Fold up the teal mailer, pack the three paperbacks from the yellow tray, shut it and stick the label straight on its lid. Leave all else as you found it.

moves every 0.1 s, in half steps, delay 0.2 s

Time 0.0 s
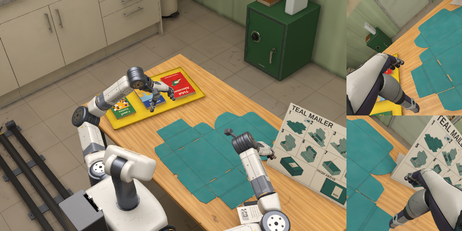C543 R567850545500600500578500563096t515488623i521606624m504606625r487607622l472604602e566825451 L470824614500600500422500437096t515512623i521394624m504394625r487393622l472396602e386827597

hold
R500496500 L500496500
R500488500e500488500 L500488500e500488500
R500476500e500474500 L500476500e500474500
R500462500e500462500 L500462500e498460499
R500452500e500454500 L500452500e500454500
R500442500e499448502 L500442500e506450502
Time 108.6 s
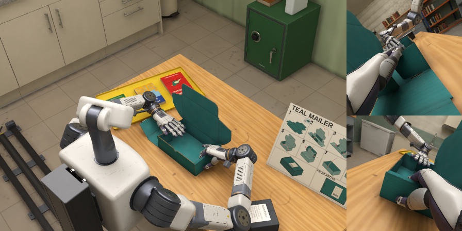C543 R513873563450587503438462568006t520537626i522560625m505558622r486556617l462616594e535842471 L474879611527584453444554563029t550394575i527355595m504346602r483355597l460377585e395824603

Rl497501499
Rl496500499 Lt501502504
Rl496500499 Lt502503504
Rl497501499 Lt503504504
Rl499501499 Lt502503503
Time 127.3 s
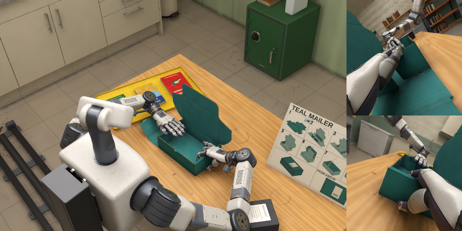C543 R513875564450586510438457565022t512530625i523579622m502555620r482580618l459625582e534845468 L474879612527584453444554563029t550395574i527355595m504346602r483355597l460377584e395824603

R501496496t499501499l503498503 L495518496495500509500t504503503
R503498497l501497503 Lt502501502
Rl497500500 L497520495t501501502l499502503
Lt500500501
Rl496500499
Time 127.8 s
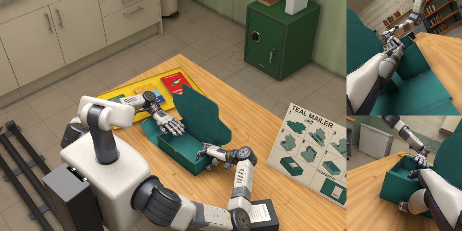C543 R513873563447585506440458568022t510531624i523580622m501555621r482579618l464622587e535844469 L473878612525583451442554562030t551396575i527355595m504346602r483355597l461377585e394824603

R504504499l496501499 Ll499502502
Lt501501500
Rl500500499 Ll499502502
R501502503500500500500l503500500 L501502503500500500500t501501500
Rt499501499l504499502 Lt501500500
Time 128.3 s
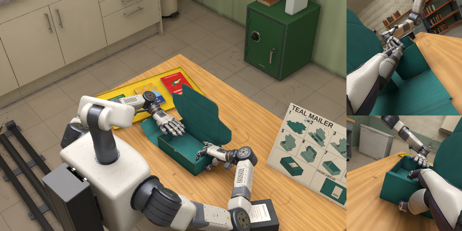C543 R513873563446584505440458568022t510531624i523580622m501555621r482579618l458624583e535844469 L473878612526583451443554562030t550395575i527355595m504346602r483355597l460377585e394824603

Rl504500501 L502504501t502501501
Rl503499501
Rt499502499l502498502 Lt499500500
Rl500498502 Lt499500500l501500500
R501502498499500502500 L497512497496500505500
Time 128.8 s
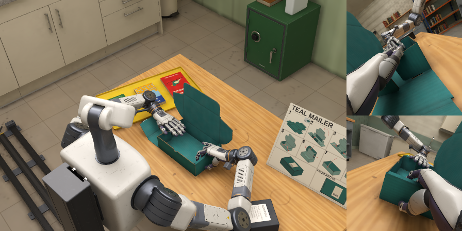C543 R513873563447584505440458568022t510530624i523580622m502554620r482579618l464623585e535844469 L474878612526583452443554562031t552396575i527355595m504346602r483355597l459378586e394824603

R501502496 L494520494494500511500t501500500
R501502496497500501500 L494520494
L495520496l500501501
R503504499l497500500 L496520499496500505500t499500501l499501501
Rt499501499
Rl496499501 Ll499502502
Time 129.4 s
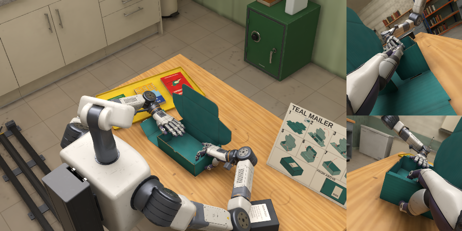C543 R512872563446584505440458568021t509531623i523580622m502555621r482579618l463622586e535844469 L473878611524583451442553561030t553395574i527355595m504346602r483355597l461377584e394824603

Lt499500501
R503508499t499501499l499500500
R501516498499502502500l502501499 Ll499501502
R501522496 Lt499501502
R501528496l502501499 Lt498500502l499502503
R503532497t499501499l502500500 Lt498500501
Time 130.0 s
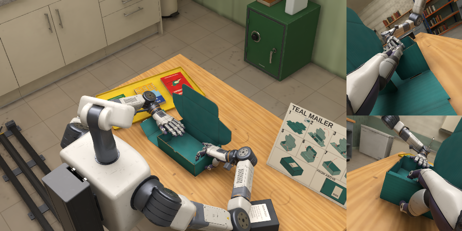C543 R512873563446584506440457568021t508532622i523580622m502555620r482579618l460623586e534844468 L473878611525583450442554561029t552395574i527355595m504346602r483355597l460376583e394824603

R501536496l502499502 Lt499500501l500504504
R501538496l500499502 Lt499501501
R501540496t498501499l498498502 Lt501502501l500502503
R502540494l498497504 Ll500502502
R502540494 Lt501501501
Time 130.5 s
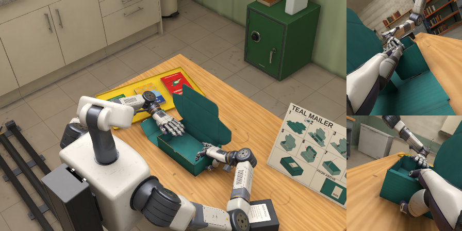C543 R512874563448585508439456566021t508532621i523580622m502554620r482579618l463625584e534845468 L473878611525583450442554561029t551395574i527355595m504346602r483355597l460378586e395824603

Lt502501501l501502503
L498520499
Lt500500501
R500536494 Lt500500501l501504504
R500526494 Lt499500501l501505505
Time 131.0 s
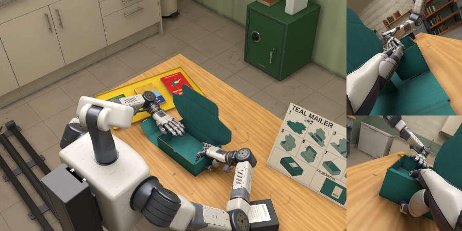C543 R513874563449586509438456566021t508531621i523580622m502554620r482579618l461624585e534845468 L473878611525583450442554561030t552396574i527355595m504346602r483355597l460376585e395824603

R502516494 L498520499t499500500l500504503
R502506494 L500516500499500504500t498500500l500501500
R502500494l500501498 L500514500501500503500t497499500
R501498496l501502498 L500510500502500501500l500501501
R501498496t500501499l502502498 L500508500l499501501
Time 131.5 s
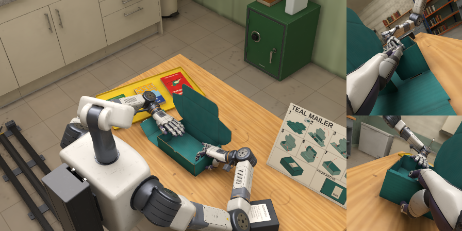C543 R512873563448585507439457567021t507531621i523580622m502554621r482579618l461623586e534845468 L473878611525583451442554562030t551395574i527355595m504346602r483355597l461379587e394824603

hold
R503500499l500501498 L503508499499500502500t499501502
Rt499501499l498501498 Ll500500501
hold
Ll500500501
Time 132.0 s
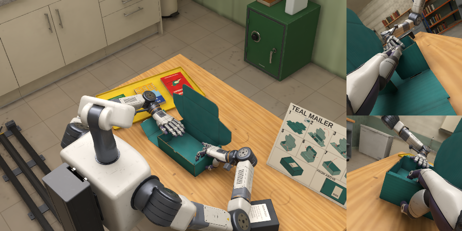C543 R512873562446584505440458568021t506531620i523580622m502554621r482579618l463624584e535845468 L473878612525584452443553563028t550394573i527355595m504346602r483355597l460379587e394824603

Lt499501502l500499499
hold
L500508500500500500500l500499499
L500506500503500499500
L500504500
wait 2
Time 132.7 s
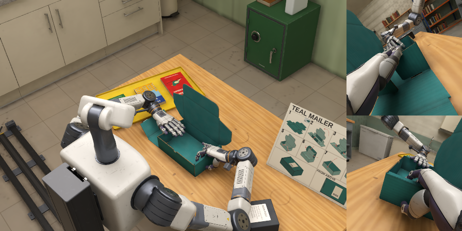C543 R512872562446584505440458568021t506531620i523580622m502554621r482579618l461624585e534844468 L473878612526584453444553563029t549394574i527355595m504346602r483355597l460377585e393824603

L500506500500500500500l499500500
R503508499
R501514496497502501500 Ll500500499
R502520494l499501498 Lt499500501
R502526494497502501500t499501499
R501532496 Ll500500501
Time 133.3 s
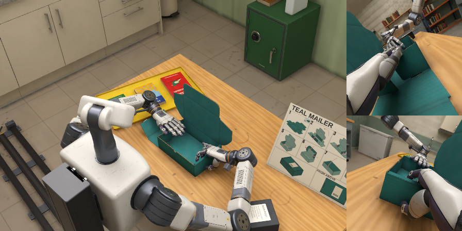C543 R512873562446584506441457568020t506532620i523580622m502554620r482579618l461624584e534845468 L473878612527584453444553563029t549394574i527355595m504346602r483355597l460377585e393824603

R502536494l498501498 Lt500501501l500500501
R502538494
R502540494t499501498 Lt501501501
Lt501500501
Ll500500499
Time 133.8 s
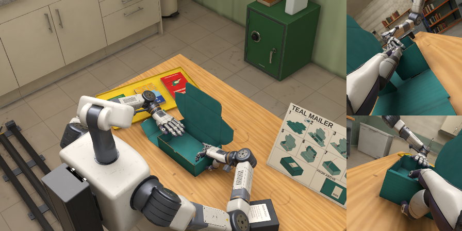C543 R512874563448585508439457567020t506532619i523580622m502554620r482579618l461624584e534845468 L473878612527584453444553563029t548394575i527355595m504346602r483355597l460377585e393824603

hold
Rl500501498 Ll501500500
Lt500501500l501500501
R502532492t509488507i498491504m502509506r506492504l509485515 L504498501t501501501
R502522492t510495506i498496503m502507505r506486504l510480519 L504480501
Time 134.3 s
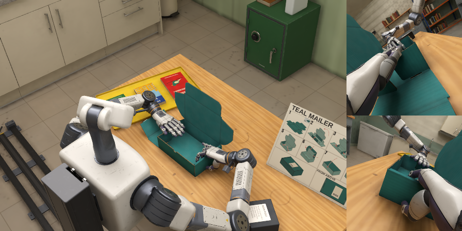C543 R513874563449586509439457566020t506532617i523580622m502554620r482579618l461625583e534845467 L473878612527584453444553563029t550394575i527355595m504346602r483355597l460377584e393824603

R501514492m502509504r504491503 L499458504t504502501l499500500
R501504492t504505501i499499500m501508501r501497500 L489436513505498504500t505502500e465462516
R500492494t501504500 L474424528511498506500t504501499e457450518
R497482495i500499500m500504500l501498501 L454424546516498509500e453444516
R498470499 L439430558520498510500e452444512
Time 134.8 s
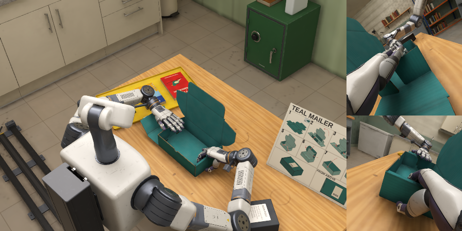C543 R513873562448585507440458568028t515527623i521575625m504565625r487569622l471606601e534845467 L472869613525586455442551564031t554396575i527355595m504346602r483355597l460376585e389820605

R499458502 L432434562522496511500
R499448502t500502500i500499500 L432436562523496514500
R497432501500502500500t500503499i500498500m500496500r500497500e521476498 L431438564523498514500
R496428505497506495500t500504499m500493500 L434438563523498514500
R491440514493514487500t500505498i500497499m500493499r500497500 L438444558522498511500
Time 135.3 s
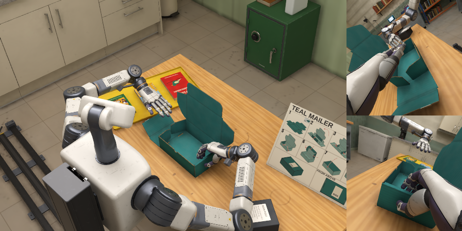C543 R513864562446584505441458569026t516529623i521574625m504567625r488570621l472604602e536843467 L456852628517594472437533570031t555396575i527355595m504346602r483355597l460376585e377807607

R483462522490522480500t499493501i500497500m500505500r500502500l500476507 L446452550518498510500
R479478527491524476500l502469507 L458462541514498509500
R481492527491526476500i500498501l501474505 L470474528510498507500
R483500528491526476500t500497501l501488500 L485486514
R481502526491526476500
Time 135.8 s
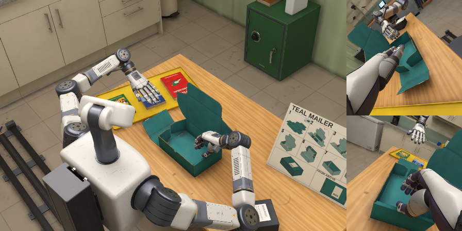C543 R510852567460591507447471580028t515526624i521570625m504568625r488569621l473579609e542837467 L442839642510599487433516573031t555396575i527355595m504346602r483355597l460376585e372798608

R481502527491526476500
R481504527489526475500
R480506529489526475500
R479510527489526475500
R479520527491526476500
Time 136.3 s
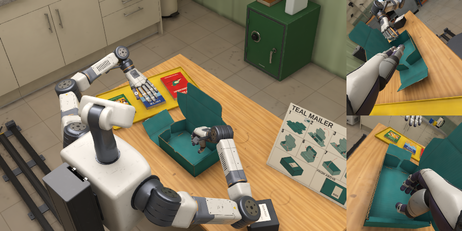C543 R506853573481598505463489592030t515524624i521569625m504569625r488570621l473572609e543833472 L441838643508599489433514573031t555396575i527355595m504346602r483355597l460376585e371797608

R482534524493522477500
R488558517495516484500
R495572509497508491500
R497572503
R500560500
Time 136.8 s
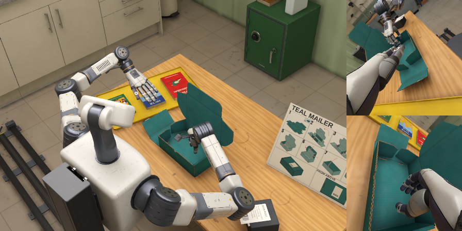C543 R503862579499600500479500598030t515524624i521569625m504569625r488570621l473572609e539833481 L441838643508599489433514573031t555396575i527355595m504346602r483355597l460376585e371797608

R500546500
R500536500
R500530500
R500524500
R501522498
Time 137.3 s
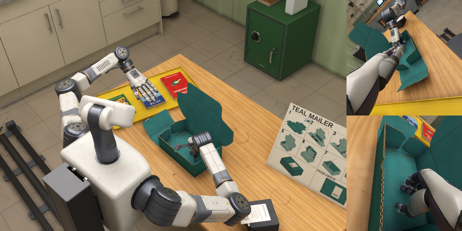C543 R503875579500600499480501598030t515524624i521569625m504569625r488570621l473572609e536838479 L441838643508599489433514573031t555396575i527355595m504346602r483355597l460376585e371797608

R501522498i500501500
R501524498
R501526498t501501500
hold
Ri501502501
hold
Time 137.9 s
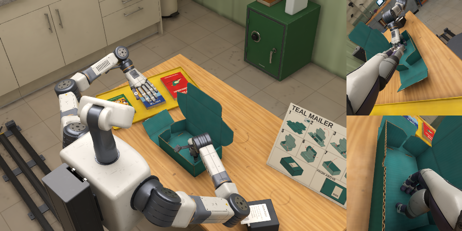C543 R503876579500600500480500598030t514523624i521568625m504569625r488570621l473572609e535839479 L441838642508599489433514573031t555396575i527355595m504346602r483355597l460376585e371797608

Rt501502501
hold
Ri500503501
L503502505
L502502507
hold
R501528498t501502500
hold
Ri501504500
L503504505i500501501
Lt507505502i499505505m500502501
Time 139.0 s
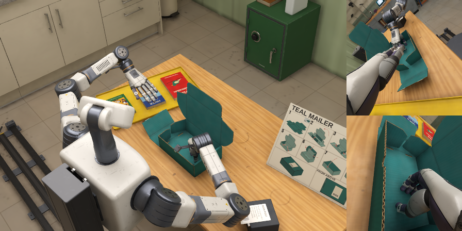C543 R503876579500600500480500598030t515524625i521568625m504569625r488570621l473572609e535839479 L441838643509599489433514573031t555396575i527355595m504346602r483355597l460376585e372797608

Ri500503501 Lt522527517i497514515m500508508r500504504l501501501
Ri500502501 Lt518557535i496523519m500524517r502514513l503505506
Lt489582546i495529519m499533518r503522517l506508509
Lt443591534m499535514r504532519l510515514
Rt502502500 Lt447562517i498512506m500524507r503524512l508511510
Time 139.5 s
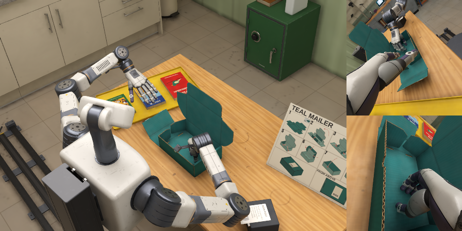C543 R503876579500600500480500598030t515524625i521569625m504569625r488570621l473572609e535839479 L441838643509599489433514573057t574447608i523382619m504369619r484368609l463381590e372797608

Ri500502501 Lt461535500i500503501r502515506
Ll503506504
Rt502503500i499503501 Lt493505498l502503502
hold
hold
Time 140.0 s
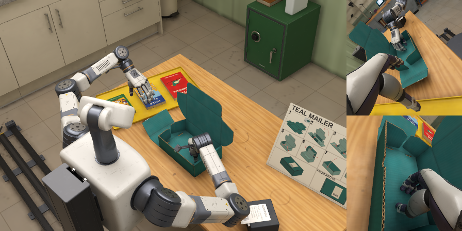C543 R503876579500600500479500598030t515523625i521569626m504569625r488570621l473572609e535839479 L441838643508599489433514573096t517512623i521394624m504393625r487393621l471396603e372797608

hold
Ri500503500
hold
Rt503504500 L508510502497500497500
L515518499492502493500
L525532495487502489500
L530540493481502486500e524520503
Rt503503500 L535550490477502480500
